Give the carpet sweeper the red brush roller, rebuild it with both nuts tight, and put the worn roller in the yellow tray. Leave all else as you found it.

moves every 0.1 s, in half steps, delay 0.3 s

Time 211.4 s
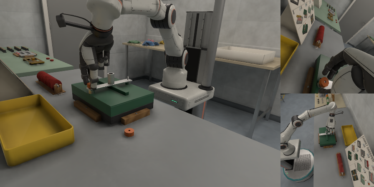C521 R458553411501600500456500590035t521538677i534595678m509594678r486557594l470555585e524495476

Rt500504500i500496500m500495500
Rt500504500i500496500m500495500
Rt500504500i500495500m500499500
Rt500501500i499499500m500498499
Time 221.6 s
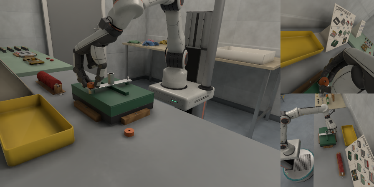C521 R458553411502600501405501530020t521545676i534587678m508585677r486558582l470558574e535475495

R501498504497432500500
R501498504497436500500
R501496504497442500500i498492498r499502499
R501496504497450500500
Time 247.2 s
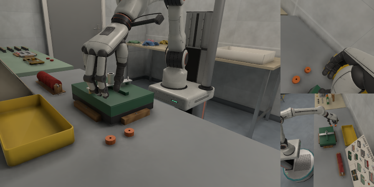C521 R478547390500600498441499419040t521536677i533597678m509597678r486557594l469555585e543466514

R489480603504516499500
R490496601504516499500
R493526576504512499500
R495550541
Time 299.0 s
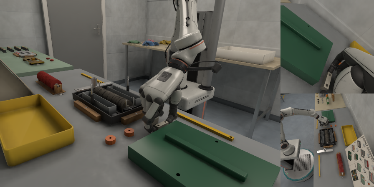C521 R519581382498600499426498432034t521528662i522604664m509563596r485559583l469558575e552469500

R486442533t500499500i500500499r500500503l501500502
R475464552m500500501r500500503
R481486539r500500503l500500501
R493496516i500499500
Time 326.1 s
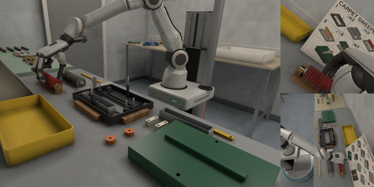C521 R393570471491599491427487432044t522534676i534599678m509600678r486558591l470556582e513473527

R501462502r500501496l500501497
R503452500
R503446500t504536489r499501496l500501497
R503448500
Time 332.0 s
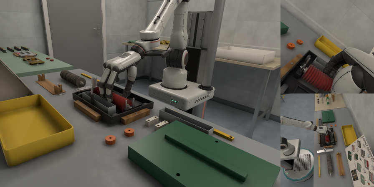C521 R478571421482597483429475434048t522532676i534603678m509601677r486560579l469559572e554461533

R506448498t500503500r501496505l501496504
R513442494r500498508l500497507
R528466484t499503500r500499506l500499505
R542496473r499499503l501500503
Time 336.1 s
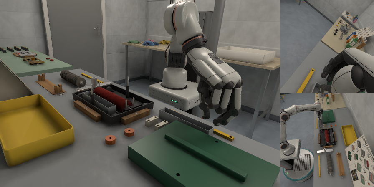C521 R556563371500600500569500427017t521547677i534586678m509586678r486557594l469556584e547475491

R501514502500498500500
R501530502500496500500
R500536503
R500528503
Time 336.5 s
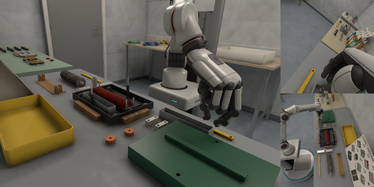C521 R556563371501600500569499427017t521547677i534586678m509586678r486557594l469556584e547475491

R500520503
R500516503
R500508503
hold
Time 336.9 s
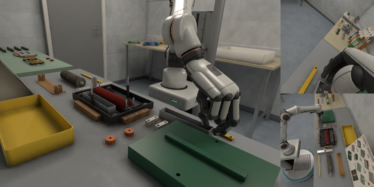C521 R556571371501600500570499428017t521547677i534586678m509586678r486557594l469556584e547476489

hold
hold
hold
hold
R501496502
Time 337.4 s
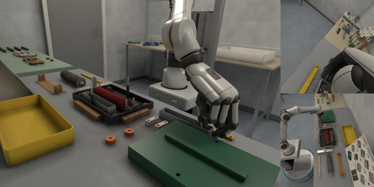C521 R556573371501600500570499428017t521547677i534586678m509586678r486557594l469556584e546477488

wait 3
Rt500506500i500495500m500495500
hold
Rt500506500i500494500m500495500
Rt500506500i500494500m500495500
Rt500506500i500494500m500495500
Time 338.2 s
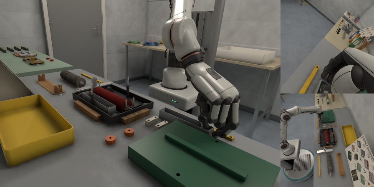C521 R556573371501600500570499428015t522549677i534585678m509584678r486557594l469556584e547477488

Rt500505500i500494500m500495500
R500492503t500508497i499496498m500497498r500500499
R500482503t502522491i497490495m499492495r500501496l501500497
R500466503t504534485i496485493m499486492r500500496l501501496
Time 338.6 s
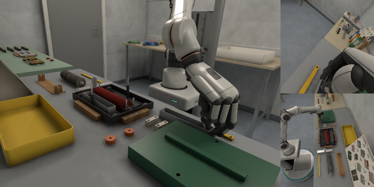C521 R556572371501600500570499428001t522556678i534577679m509578678r486557594l469556584e546477488

R500452503t505537483i496482492m499484491r500500496
R500444503m498483491r500500496l501501497
R498440501r500500496l501501497
R500456503r500501496l500501497
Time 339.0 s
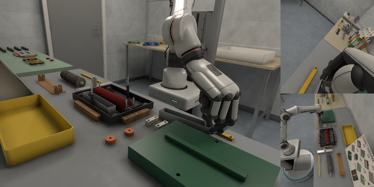C521 R556569371501600500570499428000t521558677i534576678m509577677r486557591l470556581e547476489

R501478502r500501496l500501497
hold
R500498503r499501496l500501497
hold
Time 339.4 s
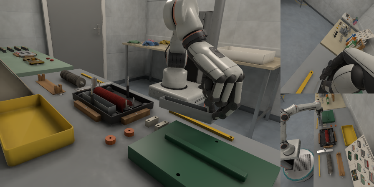C521 R556558371501600500570499428000t521558676i535575678m508576677r486557586l470558577e547474492

R483486517r500501497l500501497
R453470544r500502498
R430456563499502498500
R424452568
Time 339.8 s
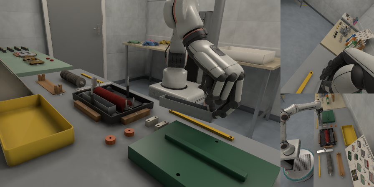C521 R556557371501600500570499428000t521558676i535575678m507576677r486559581l469559574e547474492

R424452568
R425454567
R425456567502502499500
R424454568
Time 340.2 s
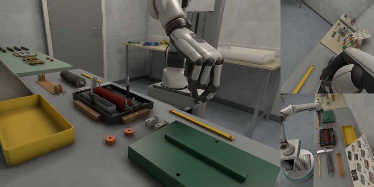C521 R543550382502600498569497428000t521558676i535575678m507576677r486560580l469560572e545470501

R424460568
R422470569503502500500
R419484572i494482492r499501499
R418498573
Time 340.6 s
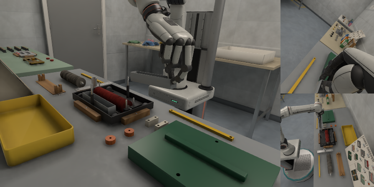C521 R524539398503600497568496427000t521558676i535575678m507576677r486560580l469560572e543466513

R427524563
R443556550503502500500
R464574532
R484576516
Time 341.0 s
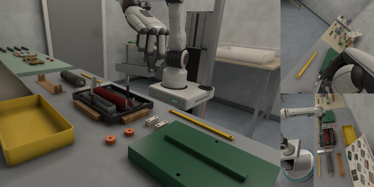C521 R509536411503600496568495426000t521558676i533576678m507576677r485561579l469560572e542465517

R497566505
R503550503
R503530503
hold
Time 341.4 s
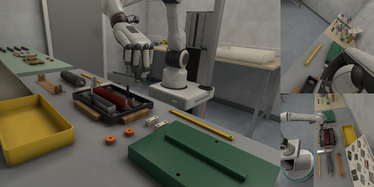C521 R500551418504600497567495426000t520558676i533576678m507576677r485561579l469560572e538465517

R501500504
hold
R500498503
R501500504
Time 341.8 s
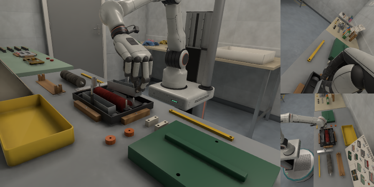C521 R500558418503600497567496426000t520558676i533576678m507576677r485561579l469560572e537466516

R505508509503498500500
R506518511
R505526506
R503526503
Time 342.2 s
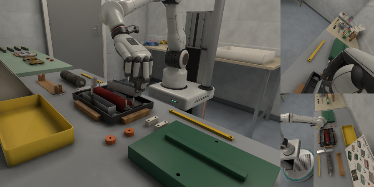C521 R501559418503600497567496426000t520558676i533576678m507576677r485561579l469560572e538466516

R501526504
R498522504
R497514505501500502500
R498512504504500505500
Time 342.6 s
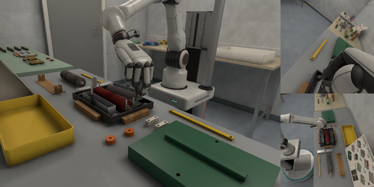C521 R501564420503600499568497426000t520558676i533576678m507576677r485561579l469560572e537466515

R501512502505500506500
R503510500504498505500
hold
hold
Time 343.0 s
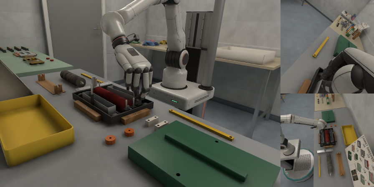C521 R501569420501600501568500426000t520558676i533576678m507576677r485561579l469560572e536467514

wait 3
Rt503519493i498490496m500492496
Rt500499500i500499500m500499500l500500501
Ri500501500m500501500l500500501
Rt500499500i500502500m500501500l501500500
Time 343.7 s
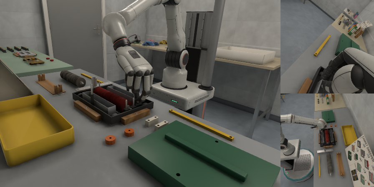C521 R501570420500600502568501427000t520558676i533576678m507576677r485561579l469560572e536467514

Rt500499500i500502500m500502500l501500500
Rt500498500i500502500m500502500
Rt501491500i500507500m500509500r500498505l501497503
Rt501492500m501508500l500498504
Rt501495500m501504500r500498510l501497508
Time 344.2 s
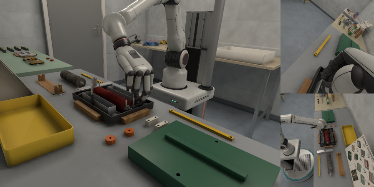C521 R501570420500600502568502427003t520555677i533579678m507579678r485561579l469560572e536467514

Rl501499505
R500488503i501500500r500500505
R500472503r500500503l501500502
R503456500r500500503l501500502
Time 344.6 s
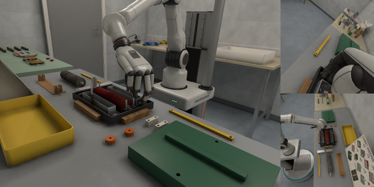C521 R501570420500600502568502427017t521548677i533586678m508586678r485558588l469556579e536467514

R505448493m501500500l500500502
R511452478r500499502l500500502
R521466459
R522482461l501499502
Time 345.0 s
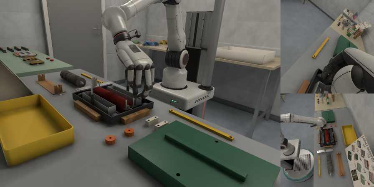C521 R501561419500600502568501427017t521547677i534585678m509586678r485558593l469556582e538466515

R512494483
R502498499
hold
hold
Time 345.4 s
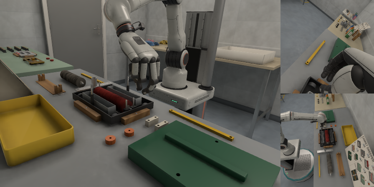C521 R505557412500600503568502427017t521547677i534586678m509586678r486557594l470555584e538467513

hold
Ri500501500
Rt500493501i500509502m499495497
Rt499475504i497530505m498480479
Rt499454502i494547502m499473452
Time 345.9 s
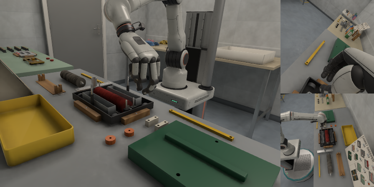C521 R505557412500600502568502427017t521547677i534586678m509586678r486557594l470555585e538467513

Rt500449497i490548495m500486443
Rt501464494i492530493m502499456
Rt501482496i494513496m501503479
hold
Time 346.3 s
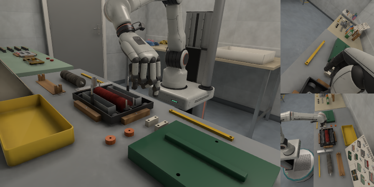C521 R505557412500600502568502427061t520511680i530627682m507560638r486557594l470555585e538467513

Rm500500498
Rm500500499
R502498499500504500500t500508502i500497501
R505500491500518500500t500514502i500492502
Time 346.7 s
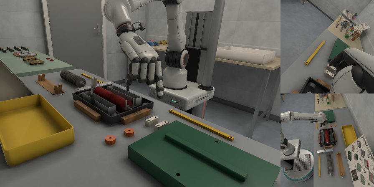C521 R505557412500600502568502427100t521484675i522648676m509562606r486557594l470555585e538467513

R510500484500530500500t500515501i500490501
R513500479498534501500t500511500i500488501
R513498479497534500500t500509500i500489500
R513498479497536500500t500511500i500489500
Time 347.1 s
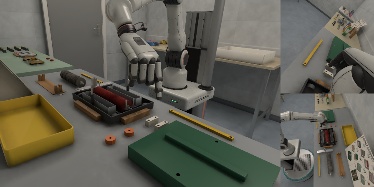C521 R506557411500600503561502421085t522495677i522641678m509562606r486557594l470555585e539466513

R511500478498536501500t500511500i500490500
R511500478497534503500t500509500i500489500
R513500479496534501500t500509500i500489500
R513500479496536501500t500508496i500489495
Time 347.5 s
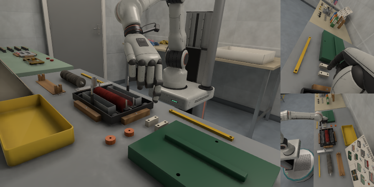C521 R508558406501600503538502408063t522509677i522626678m509562606r486557594l470555585e543465516

R513502479498536501500t500508491i500489486
R513502479498536501500t500507488i499495491
R511502478497536503500t500501497i500498493
R512504480497534503500t500502495
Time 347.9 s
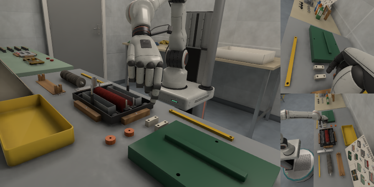C521 R511559400502600502512502401043t522521675i522610675m509562606r486557594l470555585e546464519

R513506479498534501500t503512487i502491493
R513506479498534501500t503507487i502495491
R512506477497536503500t499497501i499503501
R512506477498534504500t497493505i498506505
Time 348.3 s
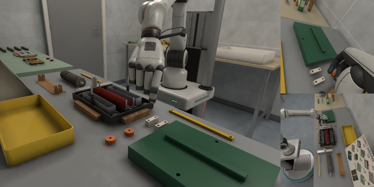C521 R514560395502600502486502401035t522528665i522605664m509562606r486557594l470555585e549463520

R512508477500534503500
R513508479498534501500t500499501
R512508480500534503500t500499501
R511512478500536503500
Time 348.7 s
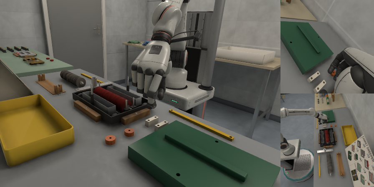C521 R516562390502600501459501409034t522528661i522605664m509562606r486557594l470555585e550464517

R511520478500534503500
R509532482500528503500
R505536488498520501500
R503524495498510501500
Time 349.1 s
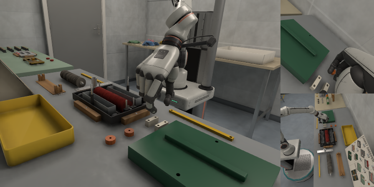C521 R519566384501600500434501425035t521527662i522605664m509562606r486557594l470555585e552466509

hold
hold
hold
R500516503
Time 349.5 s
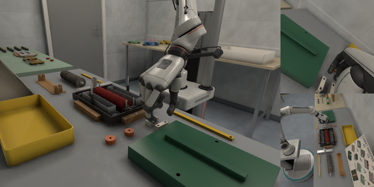C521 R520571382500600500427500432035t521527662i522605664m509562606r486557594l470555585e552468505

R498532501500502500500
R498536501
R500528503500500500500
R500522503
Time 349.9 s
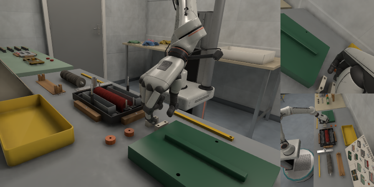C521 R520574382500600500427500432035t521527662i522605664m509562606r486557594l470555585e552468504

R500516503
R500508503
hold
Rt500500501
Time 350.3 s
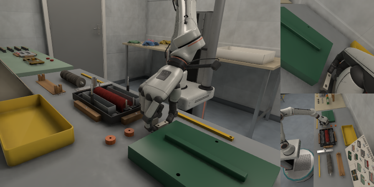C521 R519580382500600500427500432035t521527662i522605664m509562606r486557594l470555585e551469501

hold
Rt501503496i501498495
Rt502505492i502495492
Rt502505493
Rt501503497i501496498
Rt499499503i500499500
Rt499502503i500497499m500500497r500501497l500501498
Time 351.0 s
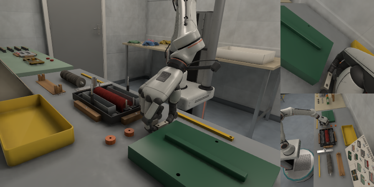C521 R519581382500600500427500432030t522530658i523602659m509562606r486557594l470555585e551469500

Rt500506501i501494498m500499495r500500496l501501496
Rt501508499r500500496
R501496502t501508496i501493498m500500495r500500496l501501496
R501486502t502508495m500500495r500500496l501501496
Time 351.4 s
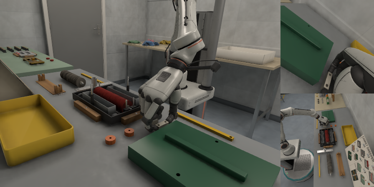C521 R519581382500600500427500432029t522531658i523600657m509562605r486557593l470555584e551469501

R500474503m500500496r500501496
R500458503t501507497m500500496r500501496l500501497
R500448503m500500496r500501496l500501497
R498444501m500500496r500501496l500501497
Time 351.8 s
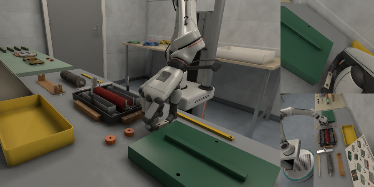C521 R520580382500600500427500432026t523533656i524599656m509562598r486557588l470557579e552469501

R500446503m500501496r500501497l500501497
R501468502
R501488502m500502498r499502498
hold
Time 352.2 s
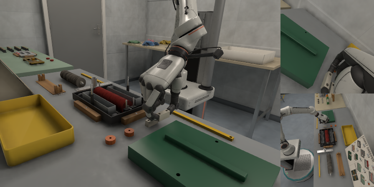C521 R520570382500600499427500432026t523533655i523599656m509562592r486558583l470558575e552467505

hold
R470484527
R442470553
R432464562498498501500
